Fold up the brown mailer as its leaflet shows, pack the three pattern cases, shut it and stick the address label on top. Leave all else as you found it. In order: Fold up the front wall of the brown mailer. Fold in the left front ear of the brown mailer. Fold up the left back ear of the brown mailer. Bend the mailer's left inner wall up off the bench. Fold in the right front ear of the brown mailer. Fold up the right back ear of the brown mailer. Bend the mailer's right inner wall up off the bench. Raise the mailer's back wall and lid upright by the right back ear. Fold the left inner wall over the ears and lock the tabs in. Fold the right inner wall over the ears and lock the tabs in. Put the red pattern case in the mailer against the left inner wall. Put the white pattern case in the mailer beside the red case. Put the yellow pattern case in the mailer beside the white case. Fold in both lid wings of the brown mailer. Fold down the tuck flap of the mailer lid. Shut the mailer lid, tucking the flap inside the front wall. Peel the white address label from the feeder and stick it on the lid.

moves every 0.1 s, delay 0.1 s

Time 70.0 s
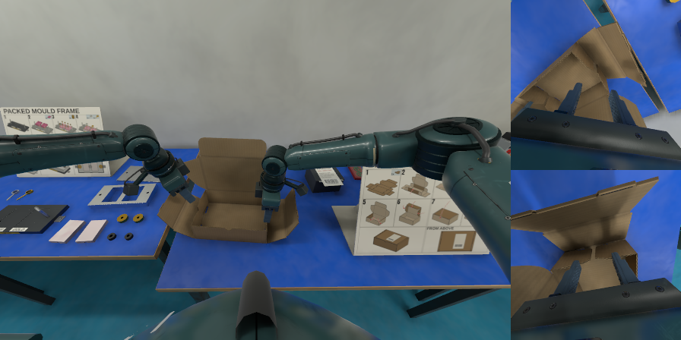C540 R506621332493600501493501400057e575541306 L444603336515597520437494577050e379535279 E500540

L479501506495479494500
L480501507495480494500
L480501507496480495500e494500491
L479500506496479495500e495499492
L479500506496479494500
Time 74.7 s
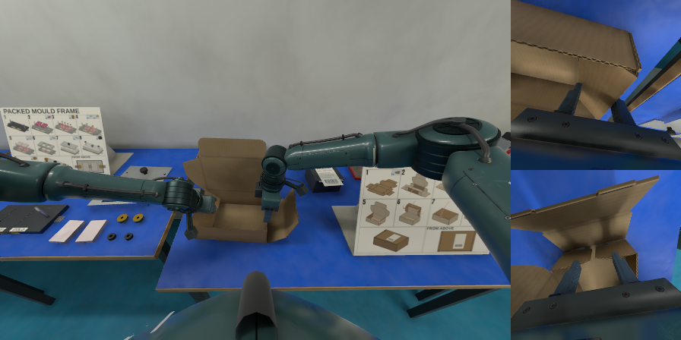C540 R505621332492600501493501400057e575541306 L454627340504588547400500507050e389544290 E500540

hold
L494505504502500500490
L490508506505500500490
L489509507507500500490
L492507508508500500468
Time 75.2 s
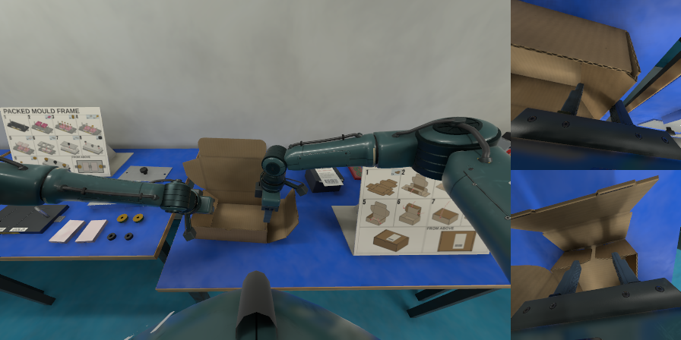C540 R505621332493600502493501400057e575541306 L452629340504587550400501507041e388545289 E500540

L494505508508499500500
R502509501 L495503508507499500500
L495504506505499500500
L498504506504500500500
hold
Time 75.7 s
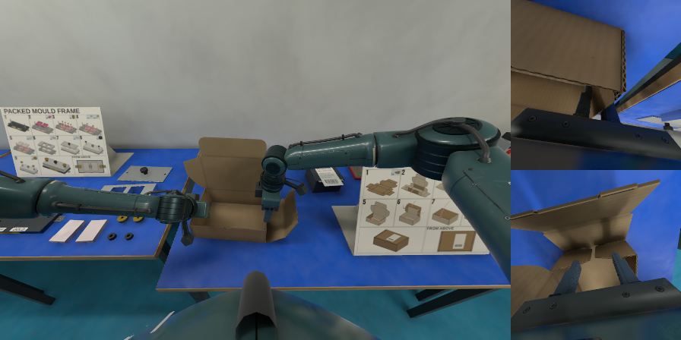C540 R506621333493600502493501400058e575541306 L449630343505580560400501508016e385549287 E500540

L499505505501499501500
hold
hold
L499505504501499501492
hold
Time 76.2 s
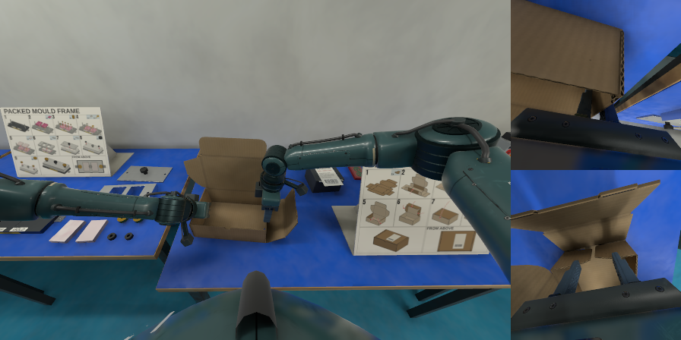C540 R506621333493600502493501400058e575541306 L449631343505579561400501508014e385550286 E500540

L500505504
L501505504500499500497
hold
L501505504501499501497
L501504504501499501500
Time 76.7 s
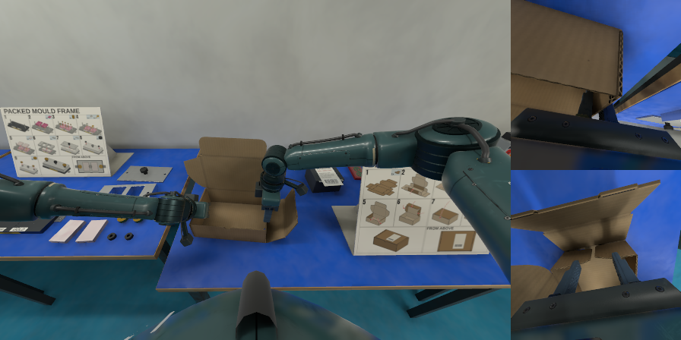C540 R506621333493600502493501400058e575541306 L449631343506579561400501508011e385550286 E500540

hold
hold
hold
hold
hold
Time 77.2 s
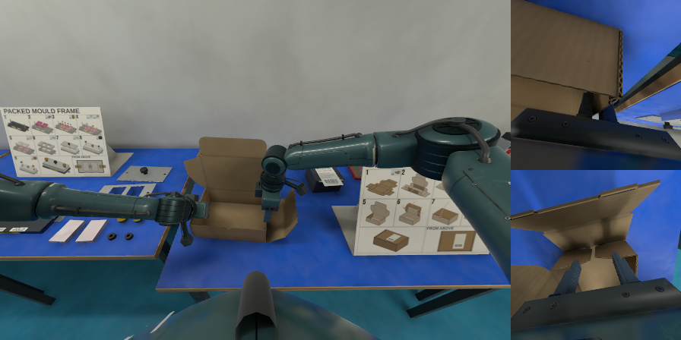C540 R506621333493600502493501400058e575541306 L449631343505579561400500508011e385550286 E500540

hold
L501505504
hold
hold
hold
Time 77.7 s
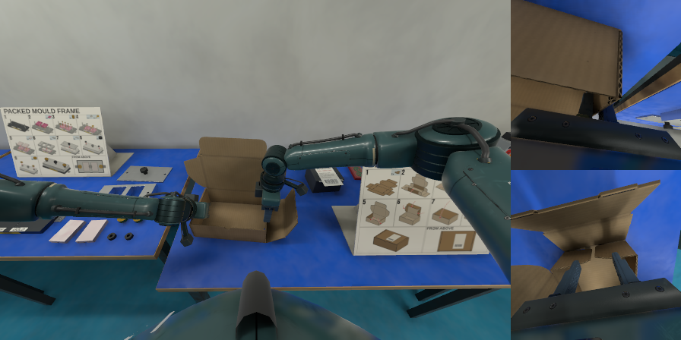C540 R506621333493600502493501400058e575541306 L449631343505579561400500508010e385550286 E500540

hold
hold
L501510503
L501515503
L501518503
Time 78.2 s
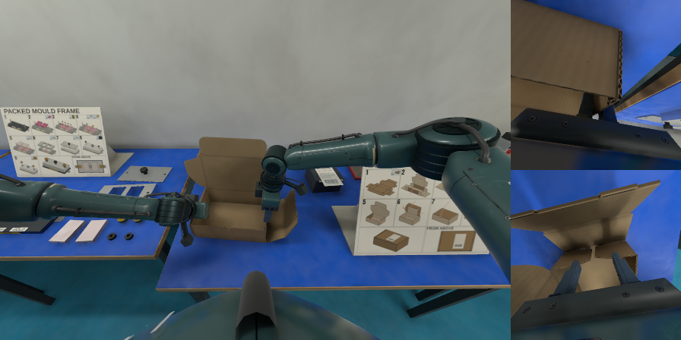C540 R506621333493600502493501400058e575541306 L449631343505579562400500508010e385550286 E500540

L501518502
L501519501e506507505
L500522501
L500525502
R501507500 L500526502
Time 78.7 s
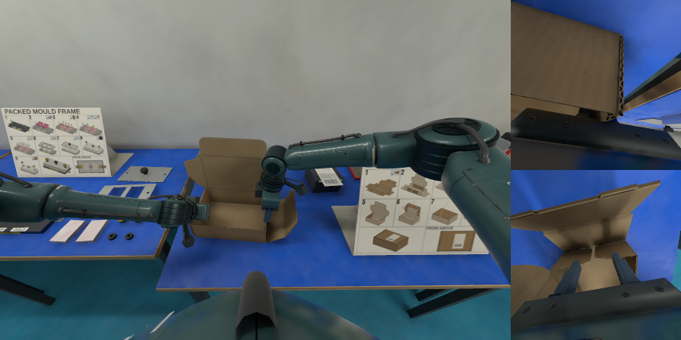C540 R505622333492600502493501400058e575542306 L448634344505579561400500508011e386551288 E500540

R501497500499501499500 L500526502
R501486500499503500500
R499503503500500500500 L500503502499500500500
R499511505
hold
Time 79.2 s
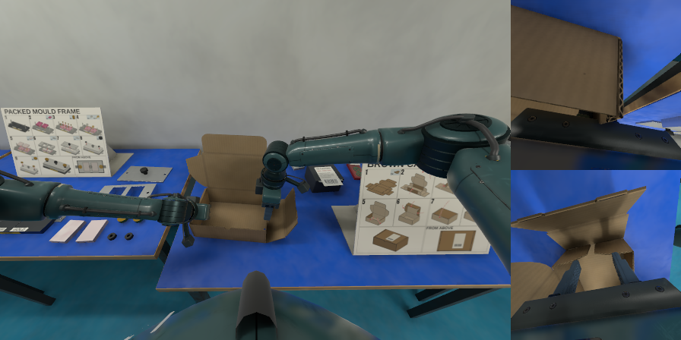C540 R506619333493600502491501400058e576541306 L448635343505582557400501508010e386550288 E500540

hold
hold
R501505500499500500500 L500499507506500500500
R502507499499501500500 L501496510508501500504
R502509499498501500500 L501494510508501500500
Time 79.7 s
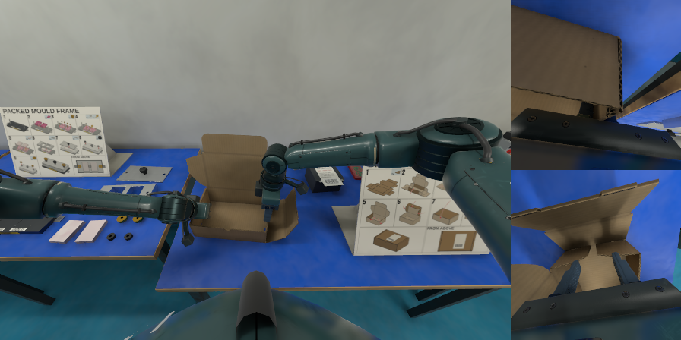C540 R506621333493600502492501400058e575541305 L449634343505582557400501508010e386550287 E500540

R503511498498501499500 L500494507507500501500
L499497504
L499499502502499500497
hold
hold
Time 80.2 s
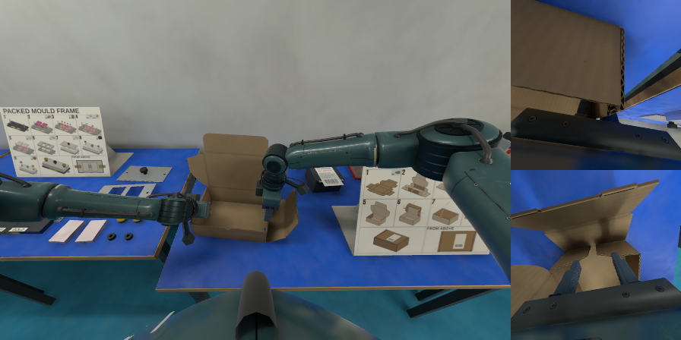C540 R506621333493600501491500400057e576542305 L449632345506577564400500509012e386551286 E500540

hold
hold
L500505503500501500500
L500510505
L500513504500501501500
L499515504
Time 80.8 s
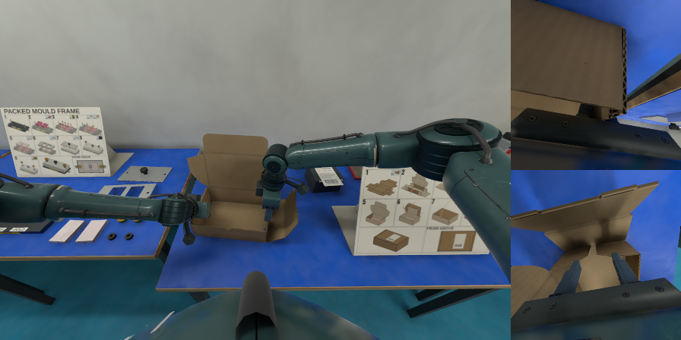C540 R506621333493600501490501400057e575542306 L449633346507577564401500510011e386552287 E500540

L499518504e504507503
L498521504e506509504
L498520504501500500500
hold
hold
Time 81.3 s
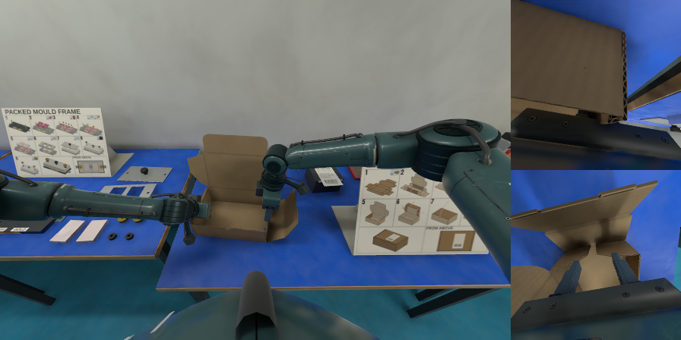C540 R506621334493600501490501400057e575542306 L449634346507578562401500511012e386552288 E500540

hold
L498517505
L499515505
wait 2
L499516505
L498517504
L498518503
L498519503
L498521502
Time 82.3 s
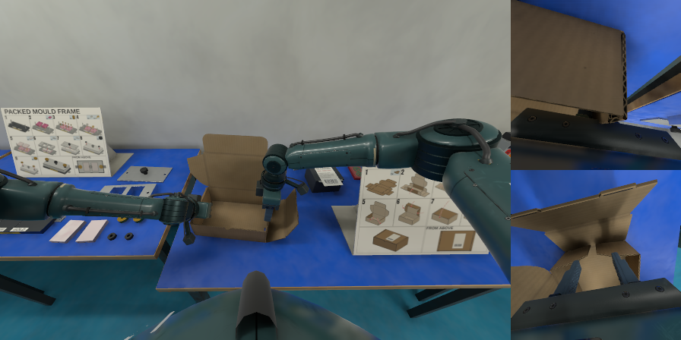C540 R506621333493600501490501400057e575542306 L449634346506578562401500511011e386551288 E500540

L498522501
hold
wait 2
R501511498
R502513497
R503514497498501500500 L498522501
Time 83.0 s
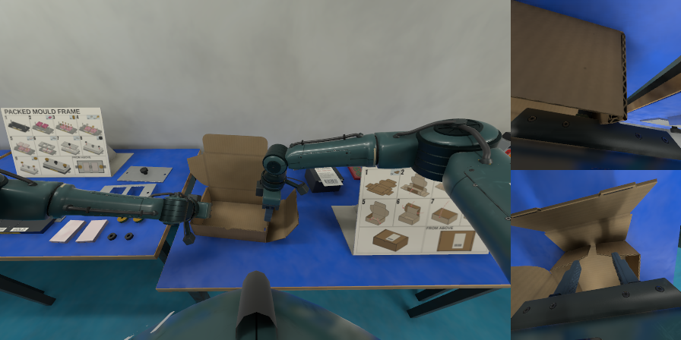C540 R506621333493600502490501400057e575542306 L449634346506579561401500511012e386552288 E500540

R503515496 L498524501
L498525500
L498526500
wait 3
R501513498 L498520501504499500497
R500512499498500498500 L498514501
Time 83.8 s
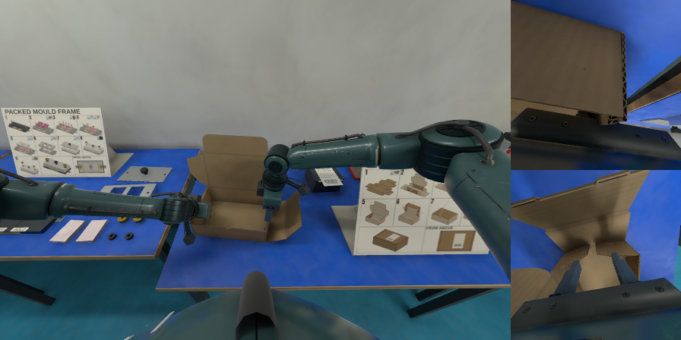C540 R507621334492600501489501401057e576542306 L449634346506579561401500511012e387552289 E500540

R500511499 L498508502505500499496
L499503503505500500500
L499502503
hold
hold
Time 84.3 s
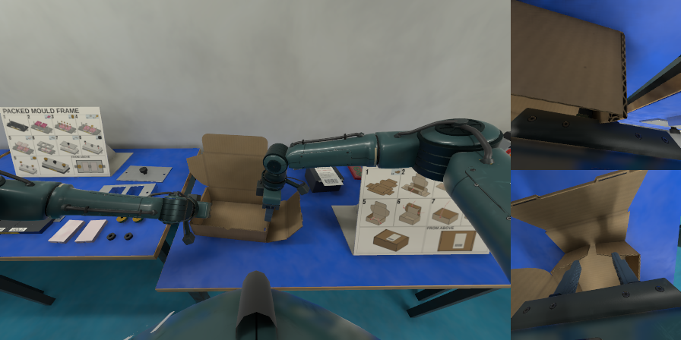C540 R507621333493600500489500401057e576542305 L449634345506579561401500510011e386551287 E500540

hold
hold
L499502502503501500503
L499500501501501501500e501498501
L500498501e500495501
L500497501
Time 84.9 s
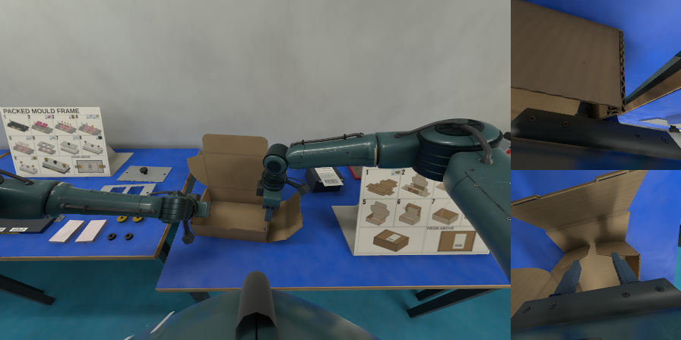C540 R507621333493600501489500401057e576542305 L449633345506580560401499510013e386551287 E500540

hold
hold
hold
L500500501500500500495
hold
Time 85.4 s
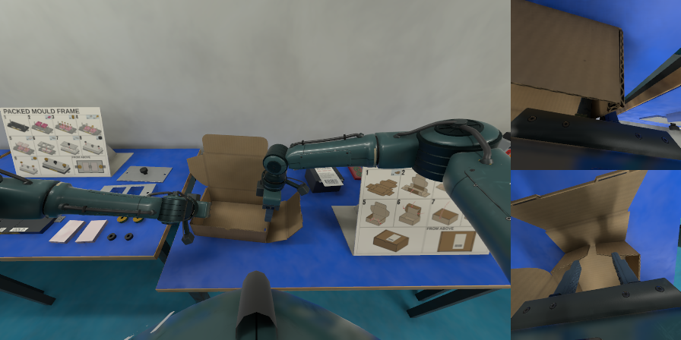C540 R507621333493600500489500401057e576542305 L449633345506579561401499511013e386550287 E500540

hold
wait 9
L499505501
L499510501
L499513501
L499517500
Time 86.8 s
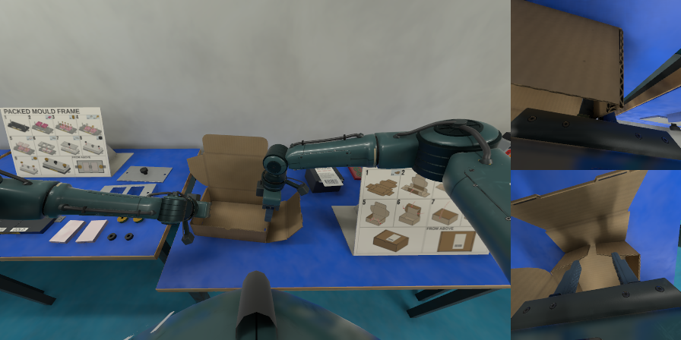C540 R507621333493600501489500401057e576542306 L449633346507578562401500511009e386551287 E500540

R500511498499500500500 L498520500
L498522500
L498521500
hold
hold
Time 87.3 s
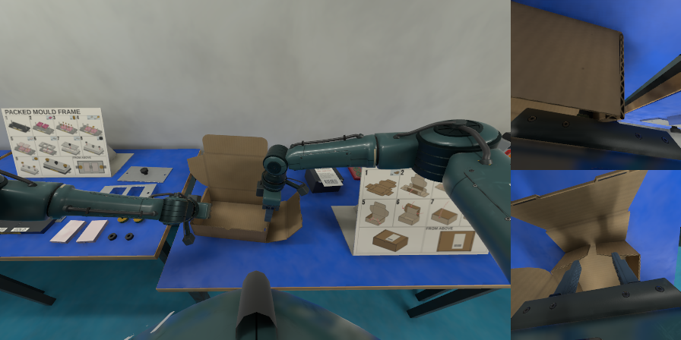C540 R507621333493600501489501401057e575542306 L449635346506579561401500511010e386552288 E500540

hold
L498517501
L499515501
hold
L499514501
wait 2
R500499499499500500494
R500488499499501500500
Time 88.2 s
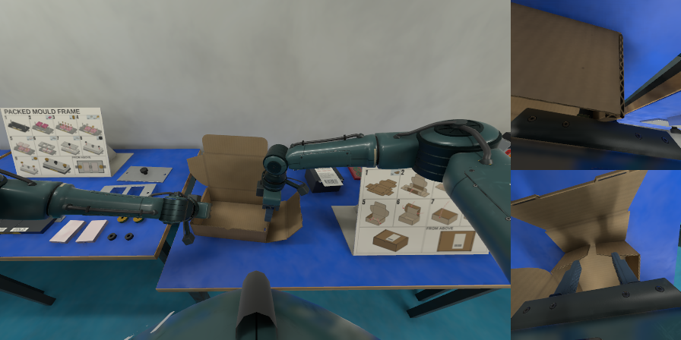C540 R507621333493600501489500401057e576542306 L449635346506580560401499511009e386551288 E500540

R501477501502508501500e507484497
R502474501504515502500e511480495
R503478500505520503500e512480494
R503483500506521503500e512485494
R504486501506522503500e509489495
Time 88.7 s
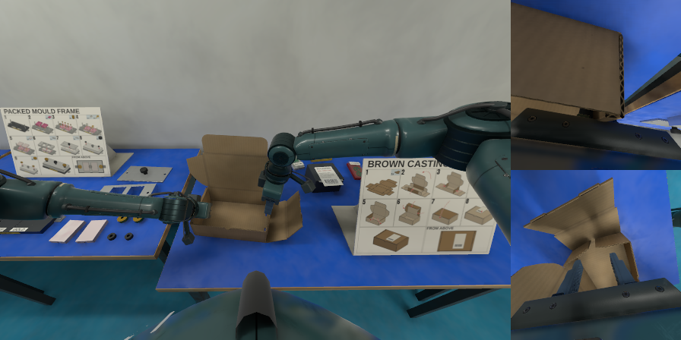C540 R508610332491599508467505406050e580535304 L449634345506580560401499511009e386551288 E500540

R505487501505522503500e508490495
R507488501504522503500e510489494
R508490501503522504500
R510492502502522505500
R512494502501522505500
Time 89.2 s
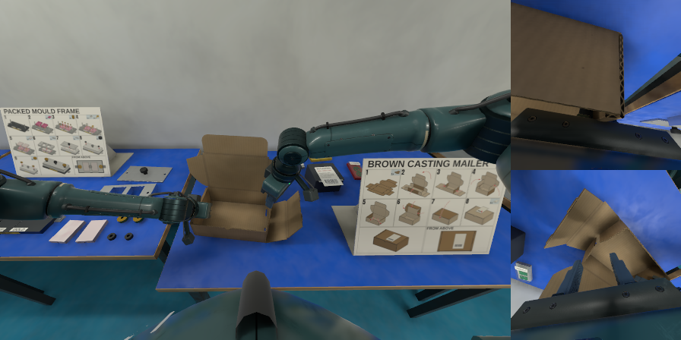C540 R511603332490597520433509426050e585529301 L449634345506580560401500511009e386551288 E500540

R515496502499522505500
R517498503498522506500
R518500503497522507500
R519501504497521507500e519503489
R519501504497521507500e519501488
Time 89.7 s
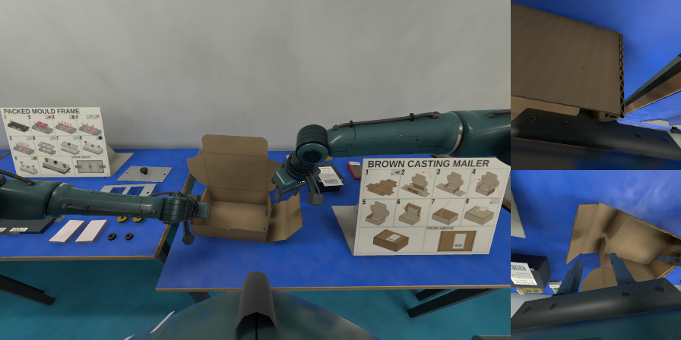C540 R520601332488597522409499459050e594530296 L449634345506580560401500511009e386551288 E500540

R519501503497521507500e517501488
R519501503496522507500
R521501504496521507500
R527504503497518507500
R532508501499514507500
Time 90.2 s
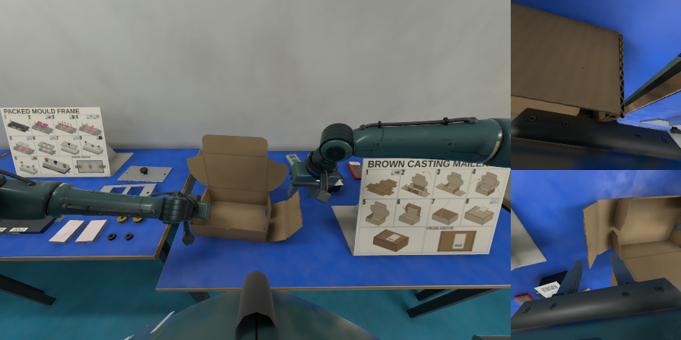C540 R531601333484596522401485496050e603531290 L449634345506580560401500511009e386551288 E500540

R530510500500508505500
R524510499501503503500
R513507500
hold
hold
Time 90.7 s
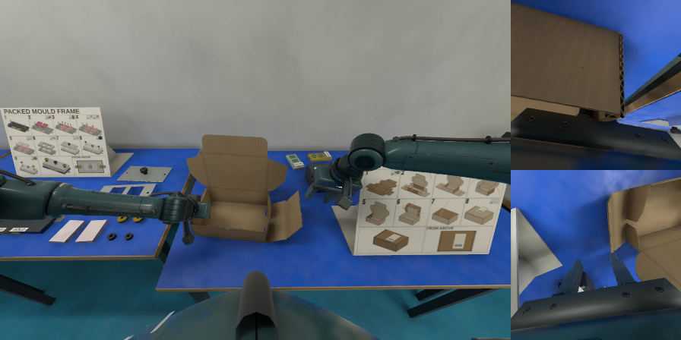C540 R543604333480595524403478506050e614536279 L449634345506580560401500511009e386551288 E500540

hold
hold
hold
R500500501
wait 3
R497512497502499504500
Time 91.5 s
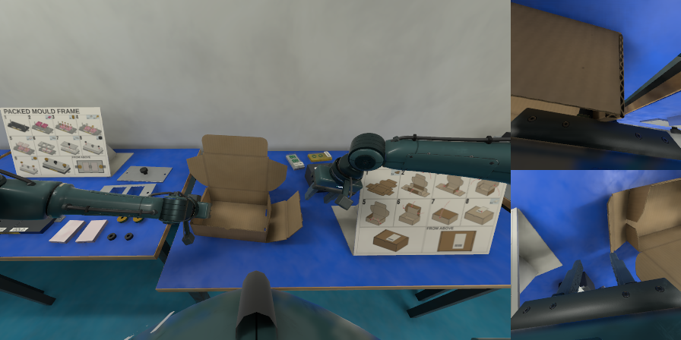C540 R543604332480595524403478506050e614536279 L449634345506580560401500511009e386551288 E500540

R495524492505497508500
R495533488508496512500e515519481
R494535486509495514500
R492536484510495514500
R489532485510496513500
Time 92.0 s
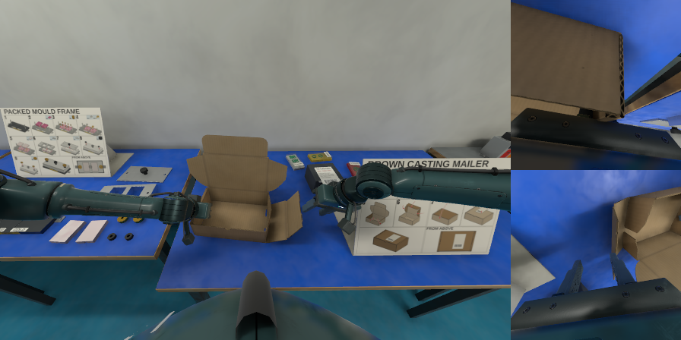C540 R541616328465588532407464498050e620543272 L449635345506580560401500511009e386551288 E500540

R483515492507497510500
R476496501505498506500
R472486511504498504500
R470485517503498503500
R470487523501498504500e483498526
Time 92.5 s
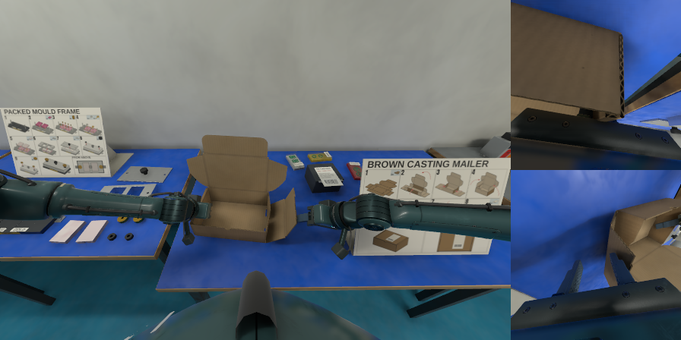C540 R531621325450576541414450487050e620551271 L449635345506580560401500511009e386551288 E500540

R468491525501498504500e479497529
R467497524502498504500
R465501521503498504500
R467508516503499502500
R470511512503501498500
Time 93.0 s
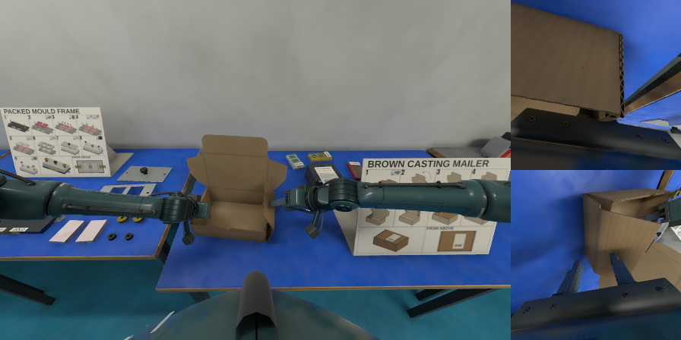C540 R514616336443571541419445482050e610552284 L449634345506580560401499511009e386551288 E500540

R476512508502504493500
R482510505500506489500
R488507502499504492500
R495504501499502495500
R499505500499504492500
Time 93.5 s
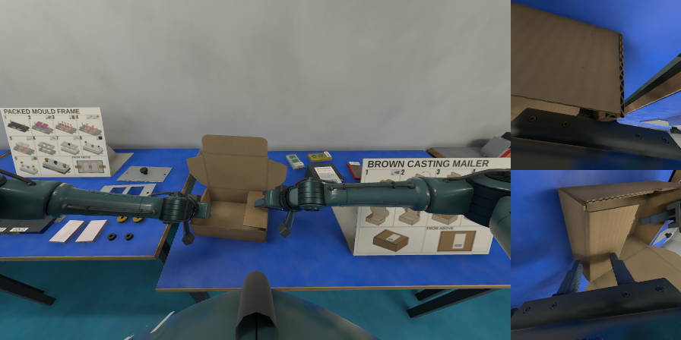C540 R503620339452575545413454485050e598558294 L449634345506580560401499511009e387551288 E500540

R498506500498507487500e478495515
R498508499498508484500e471493518
R499509499498509483500e468493518
R499510499498509483500
R499510499498509483500
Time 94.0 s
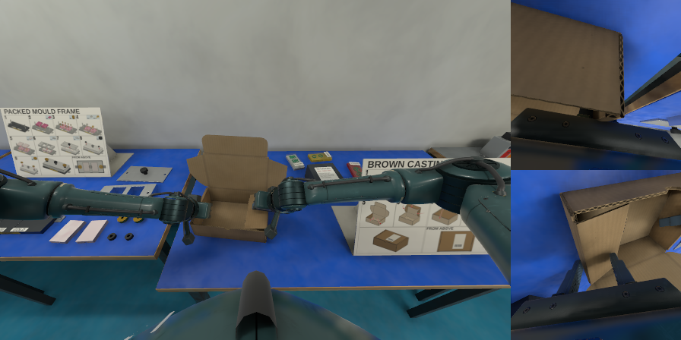C540 R502623338475584548404473497050e587556300 L449635345506580560401499511009e386551288 E500540

R500510499498509483500
R500510499498508484500
R500507500498505490500
R499504501499502496497
R500502501500500499496
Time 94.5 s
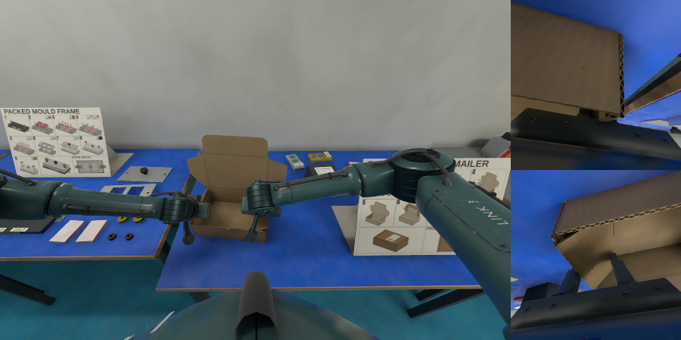C540 R502627337505588547401499511051e571556306 L449635345506580560401499511009e387551288 E500540

R500502501500500500500
R500502501499500500503
hold
hold
hold
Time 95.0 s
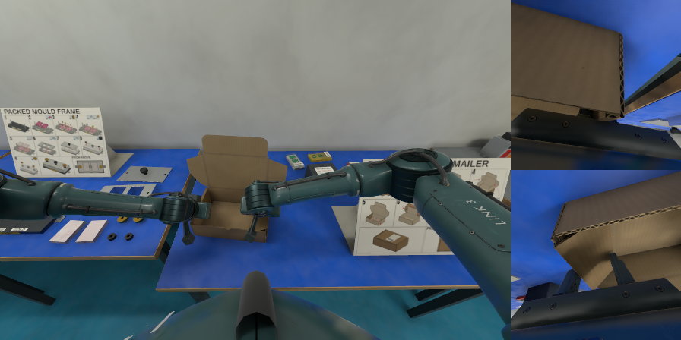C540 R502627337505588546401500511051e570556306 L449635345506580560401499511009e386551288 E500540

R505505504503500500490
R511508506506499499490
R512509507507499499490
R509507507507500499468
R507506507507501499500e501500500
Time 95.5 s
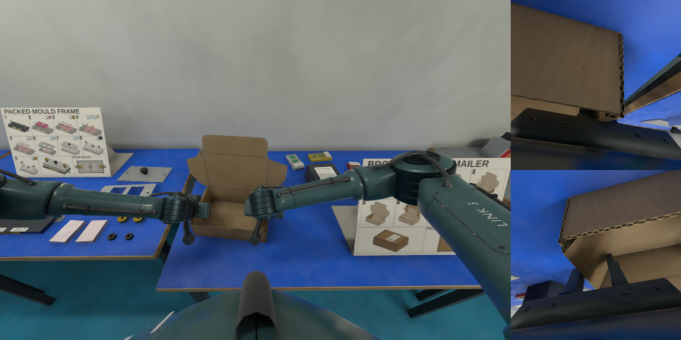C540 R505629338505585552401500510036e572557305 L449635345506580560401499511009e387551288 E500540

R508505508507501498500
R506505507505500498500 L498514501
R504504507503500499500
R504505506502501499500
hold
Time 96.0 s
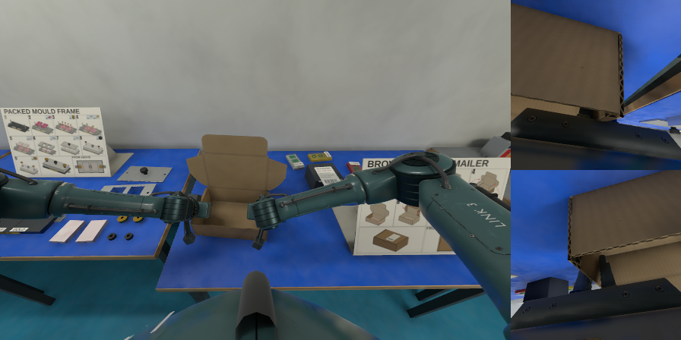C540 R506630339505580560400499510014e573557305 L449634346505580560400499510009e387551288 E500540

hold
R503506505500501498492
hold
R502505505500501499497
R502505505
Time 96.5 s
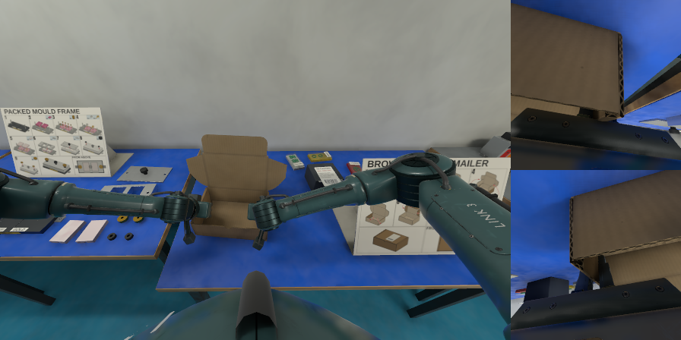C540 R507630340505579561400499510010e573558305 L449634346505580560400499510009e387551288 E500540

R502505505500501499497
hold
hold
hold
hold
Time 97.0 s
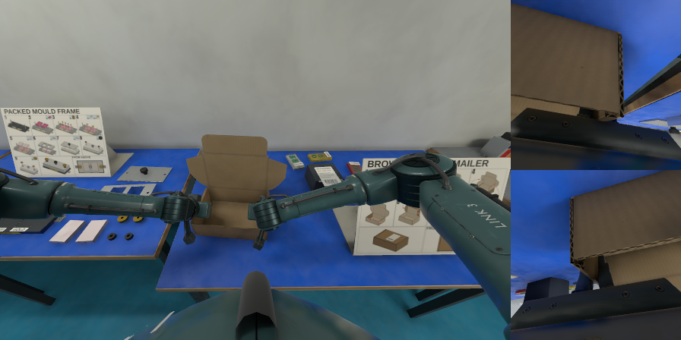C540 R507630340505579561401499510010e573558305 L449634346505580560400499510009e387551288 E500540

hold
hold
hold
hold
hold
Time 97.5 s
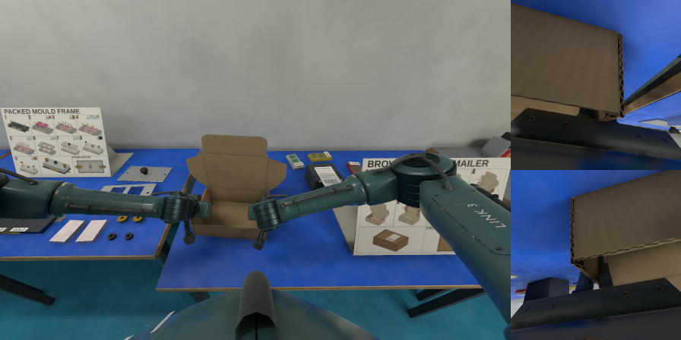C540 R507630340505579561401499510009e573558305 L449634346505580560400499510009e387551288 E500540

hold
hold
hold
hold
R500501503500500499500
